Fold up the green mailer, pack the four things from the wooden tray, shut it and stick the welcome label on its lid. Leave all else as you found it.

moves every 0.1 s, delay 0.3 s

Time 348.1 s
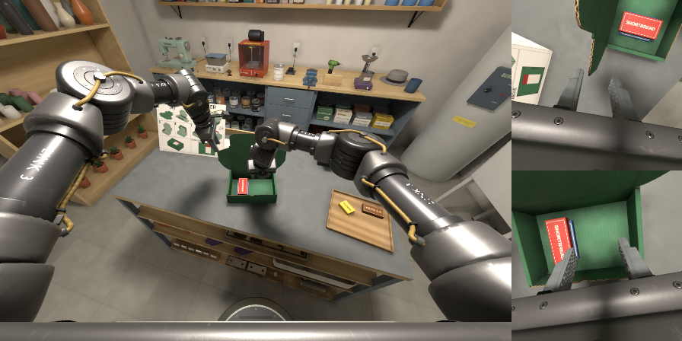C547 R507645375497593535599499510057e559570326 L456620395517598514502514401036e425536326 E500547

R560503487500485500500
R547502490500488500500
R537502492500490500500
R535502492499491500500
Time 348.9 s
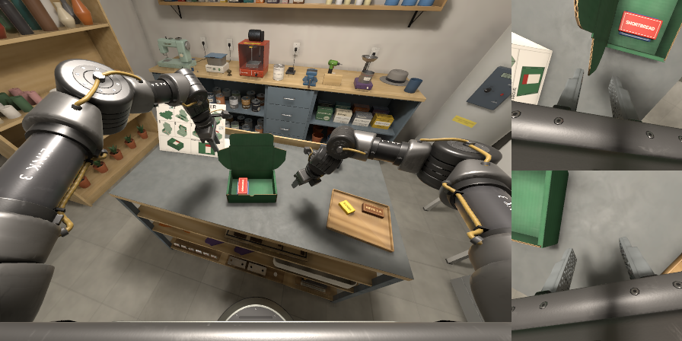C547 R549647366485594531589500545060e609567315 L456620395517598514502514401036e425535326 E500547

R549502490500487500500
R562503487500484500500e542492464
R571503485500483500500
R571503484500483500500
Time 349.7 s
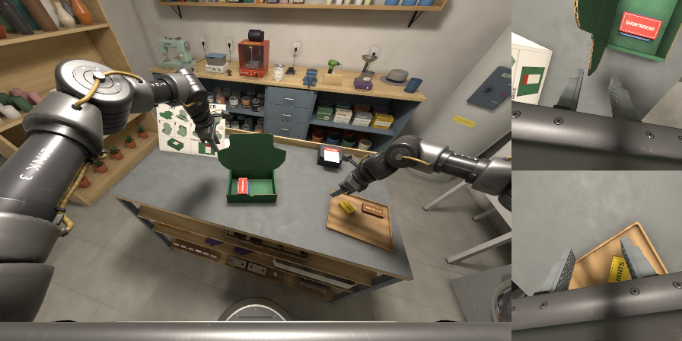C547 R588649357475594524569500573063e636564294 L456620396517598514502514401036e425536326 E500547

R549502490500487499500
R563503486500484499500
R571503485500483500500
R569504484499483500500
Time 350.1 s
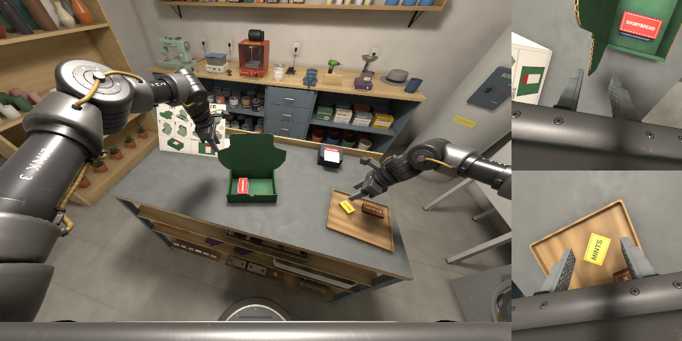C547 R604650354472594520558500582064e642563286 L456620395517598514502514401036e425536326 E500547

R545502490500488500500
R520500496
hold
hold
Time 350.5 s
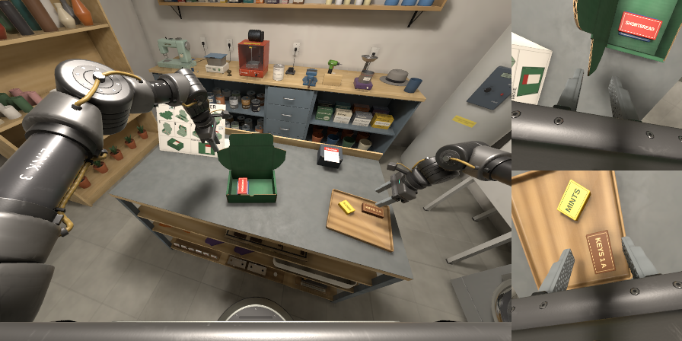C547 R629651349468594513539500592066e644561282 L456620396517598514502514401036e425536327 E500547

hold
R500500500
R500503500500500500497
R498518499500502500500
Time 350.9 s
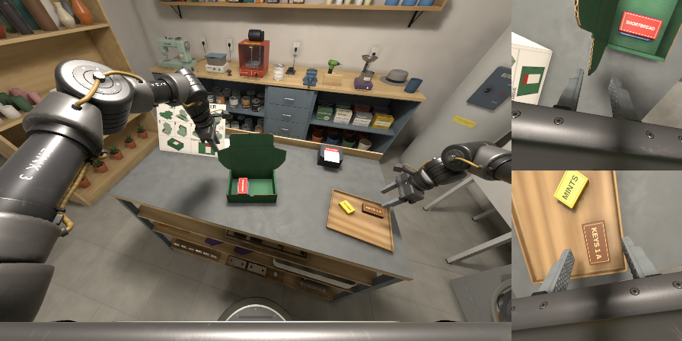C547 R632651348468594513537500593066e645561282 L456620396517598514502514401036e425535326 E500547

R497535497499503500500
R497545497499503500500
R498543498500502500500
R499535499
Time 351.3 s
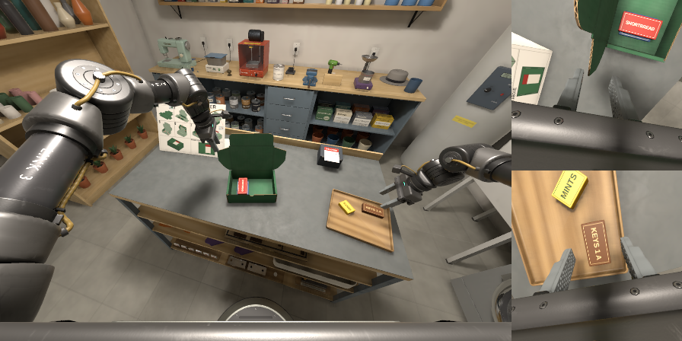C547 R631654348468594513538500593063e644562283 L456620396517598514502514401036e425536326 E500547

R500526499
R500515499
hold
hold
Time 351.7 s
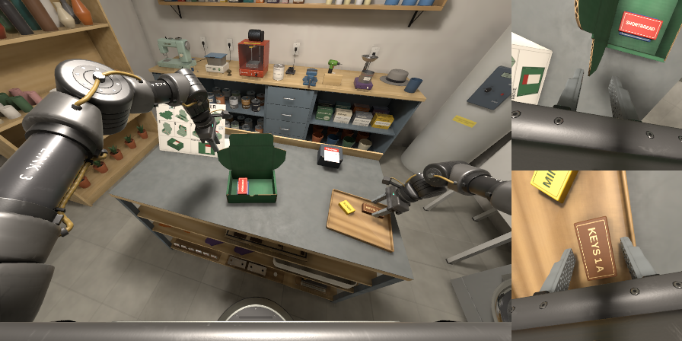C547 R630670347468594513540501592063e641570285 L456620395517598514502514401036e425535326 E500547

R500499500500501500477
R500500500
hold
hold
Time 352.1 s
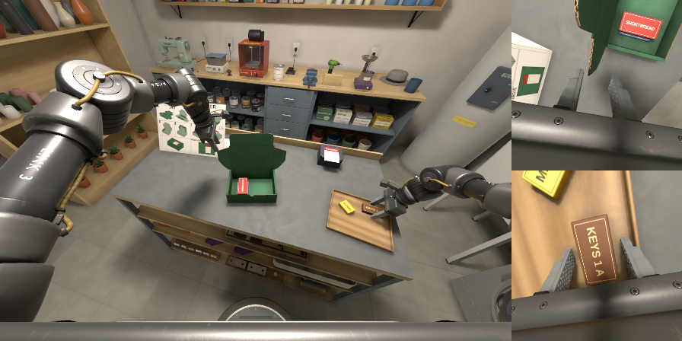C547 R630673347469594513540500592063e640573286 L456620395517598514502514401036e425535326 E500547

hold
hold
hold
hold
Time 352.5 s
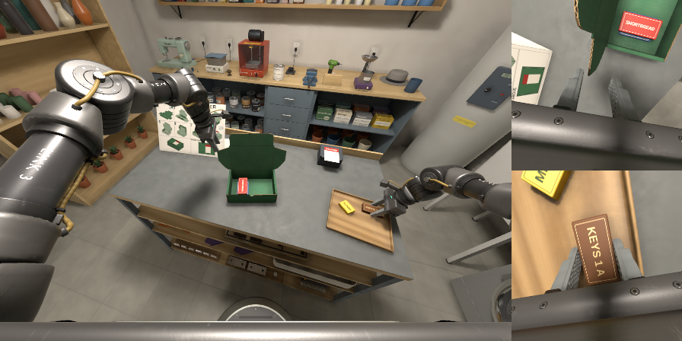C547 R630673347469594514541500591043e640573286 L456620395517598514502514401036e425536326 E500547

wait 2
R500481500
R498463501
R491452503500502500500e512470490
R479457504500505500500
R461470509500511500500
R445481515500516500500
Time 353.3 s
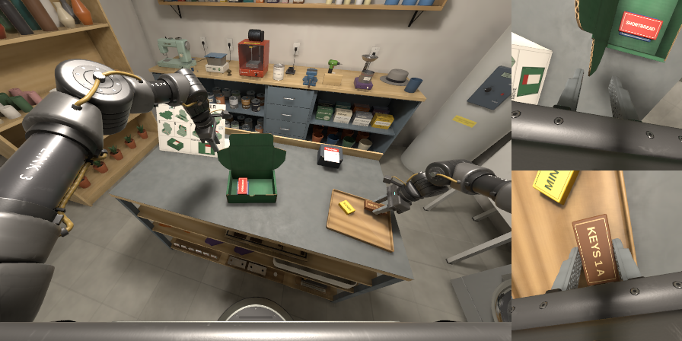C547 R630664347469594514541500591043e642569284 L456620395517598514502514401036e425535326 E500547

R432489519500520500500
R427492520500521500500
R425493519500522500500
R425492520500522501500
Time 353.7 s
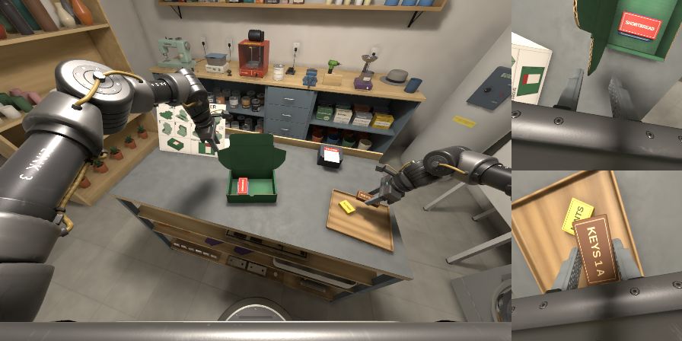C547 R615654352472594519555500584043e644563282 L456620396517598514502514401036e425536327 E500547

R426492520500522501500
R426493519500522501500e459504543
R426493519500522500500
R427493519501522500500
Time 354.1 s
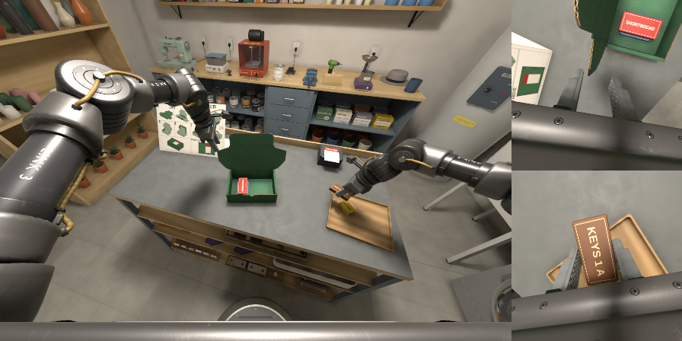C547 R587651359478594526576500565043e637566292 L456620396517598514502514401036e425535326 E500547

R425492519501523500500
R426493519500523500500
R426492519500522500500
R427493519500521500500
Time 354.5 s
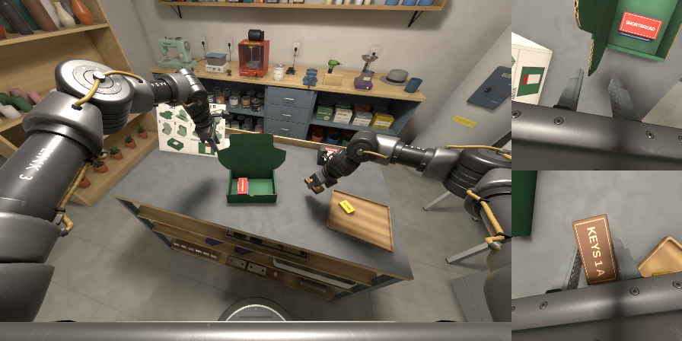C547 R559649366486594531591500541043e620567308 L456620395517598514502514401036e425535326 E500547

R426496518500519500500
R429502517500516500500
R434513515501510500500
R446525512501505499500
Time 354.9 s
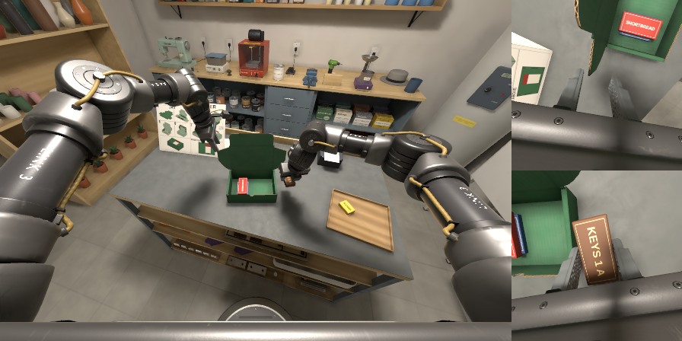C547 R531646374495594534599500514043e591568323 L456620395517598514502514401036e425535326 E500547

R465538507
R483546503500500500500
R498547501
R501544500
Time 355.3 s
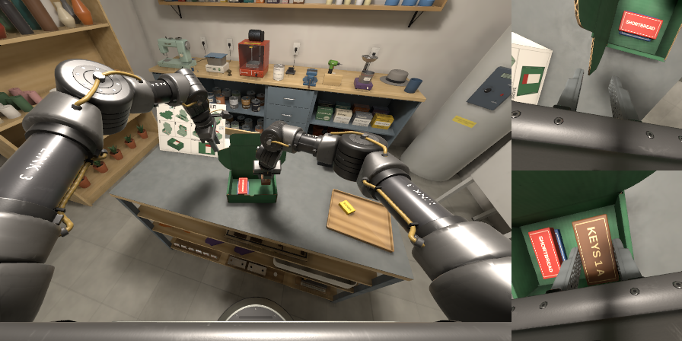C547 R508652379500594534600499501043e562571326 L456620395517598514502514401036e425535326 E500547

R502534500
R501524500501500500514
R501512501
R501505500
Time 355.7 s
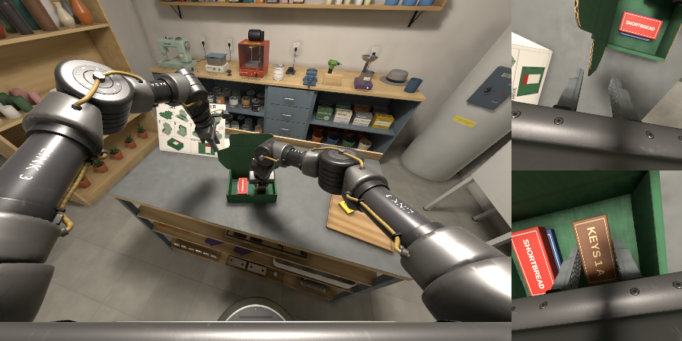C547 R505669379500594534600500501043e552580323 L456620395517598514502514401036e425535326 E500547

hold
hold
hold
hold
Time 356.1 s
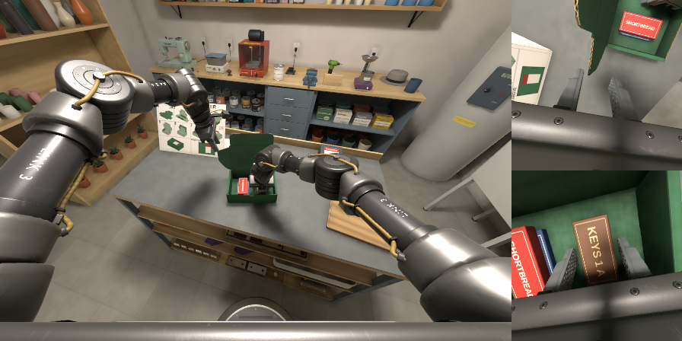C547 R506673380500594534600499501057e551584322 L456620396517598514502514401036e425535326 E500547

R499478499
R499457499499500501500
R500441499
R506444497
R525452495e535471508
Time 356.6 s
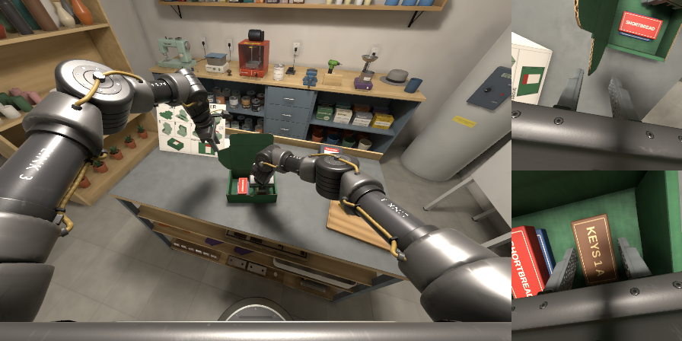C547 R506672379500594534600499501057e552583322 L456620395517598514502514401036e425535326 E500547

R545462492500499500500e554475505
R564477487500497500500e572476500
R574490483499495500503e578482493
R578500479499493500500
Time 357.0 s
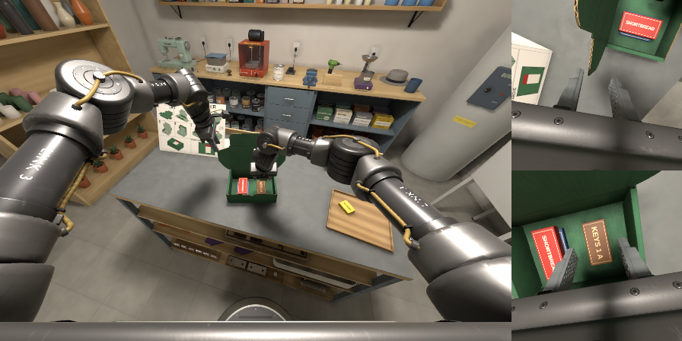C547 R508651379499594534600500501057e560572326 L456620395517598514502514401036e425536326 E500547

R578504478499491500504
R577506477499490500500
R577506478499490500500
R576506478500490500500
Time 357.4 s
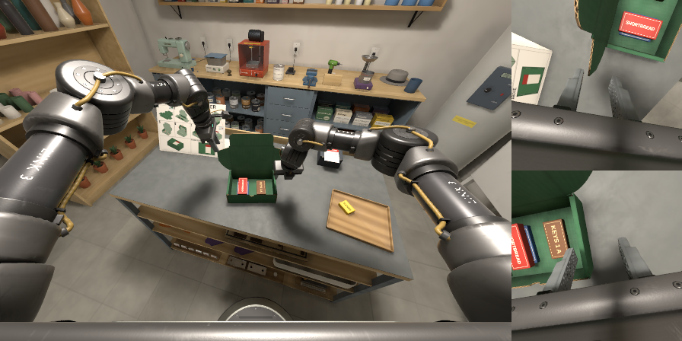C547 R533646373497594534600500507060e588565324 L456620395517598514502514401036e425536326 E500547

R577507477500490500500
R578507477500490500503
R576506478500490500500
R576505478500490500500e546493448
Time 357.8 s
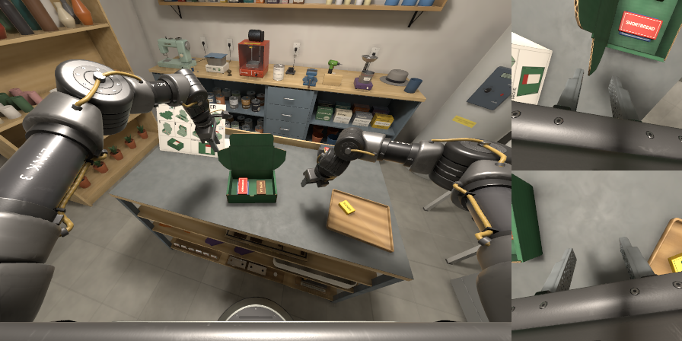C547 R562648365493594533598500520061e617566311 L456620395517598514502514401036e425536326 E500547

R571505479500491500500e537492453
R549503486500494500500
R521502494
hold
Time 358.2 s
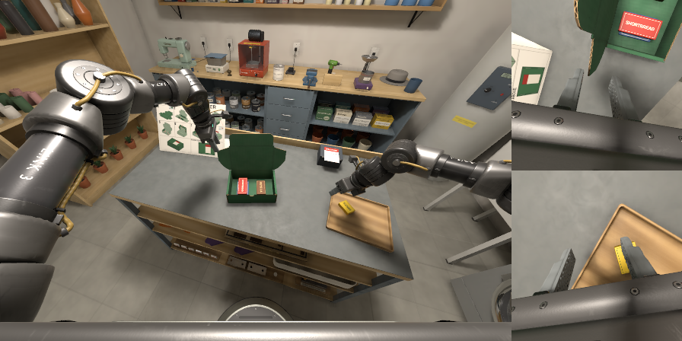C547 R591650356489594532595500533064e638565291 L456620396517598514502514401036e425536326 E500547

hold
hold
hold
R500518498500500500497
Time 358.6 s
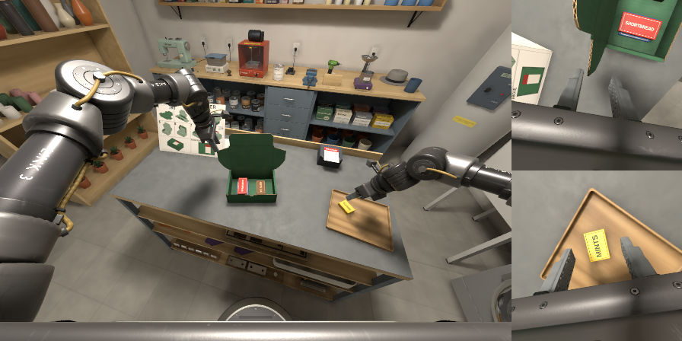C547 R604651353487594532593500538064e644563283 L456620396517598514502514401036e425536327 E500547

R498535497500499500500
R497546497
R498541499
R499534499
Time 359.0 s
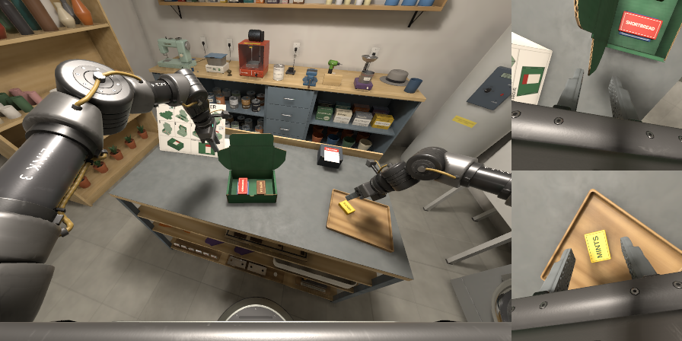C547 R604653353487594532593500538064e644564284 L456620396517598514502514401036e425536326 E500547

R500525498
R500514499
hold
hold
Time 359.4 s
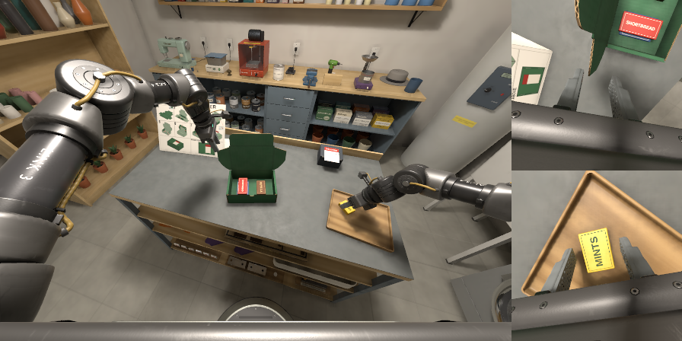C547 R603669352487594531592500538061e641572285 L456620395517598514502514401036e425536326 E500547

R499500500500500500477
hold
hold
hold
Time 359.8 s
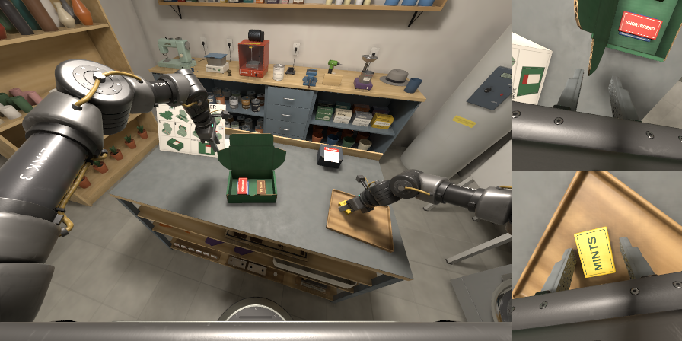C547 R603672352487594531592500538061e640574285 L456620396517598514502514401036e425536326 E500547

hold
hold
hold
hold
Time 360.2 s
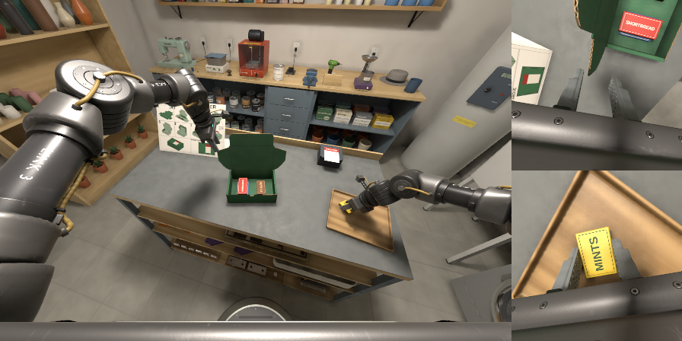C547 R603672352487594531592500538041e640574285 L456620395517598514502514401036e425536326 E500547

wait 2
R500482500
R499464500
R493453503
R483458504500502500500
R465469510500505500500e488487521
R449479515500507500500
R436487520499508500500
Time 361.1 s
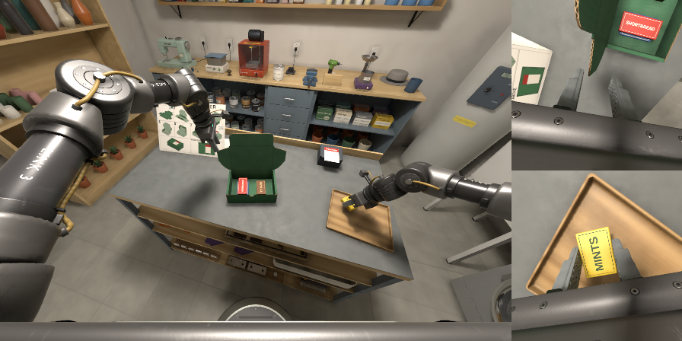C547 R602662352487594532592500538041e642569284 L456620395517598514502514401036e425536326 E500547

R431490521500509500500
R428490522500510500500
R429490520500510499500
R429490521500509500500e437497545
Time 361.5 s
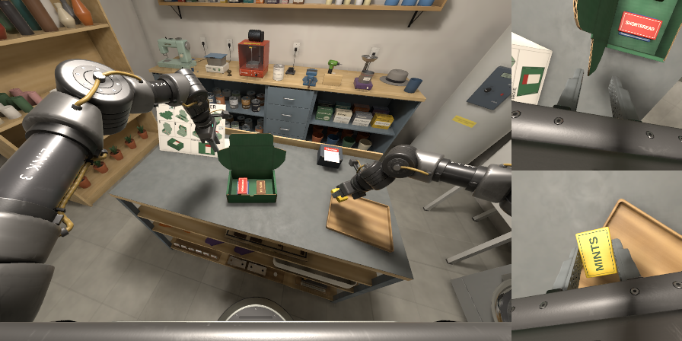C547 R586653357489594532595500531041e635566295 L456620395517598514502514401036e425536326 E500547

R430491520500509500500
R430491521500509500500
R429491521500510500500
R429493520500509500500
